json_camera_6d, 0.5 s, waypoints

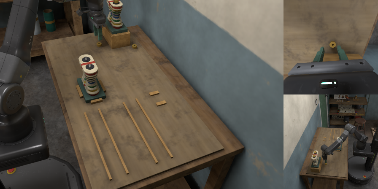R -234 -316 1448, -4 75 66, -49 -59 64, 44. Camera 823, 4 -74 -67
{"arm": {"position": [-0.234, -0.316, 1.448], "rotation": [-0.869, 0.299, -0.394, -0.493, -0.594, 0.636], "gripper": 0.044}}

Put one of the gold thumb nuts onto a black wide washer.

{"arm": {"position": [-0.234, -0.312, 1.466], "rotation": [-0.844, 0.333, -0.420, -0.535, -0.578, 0.616], "gripper": 0.044}}
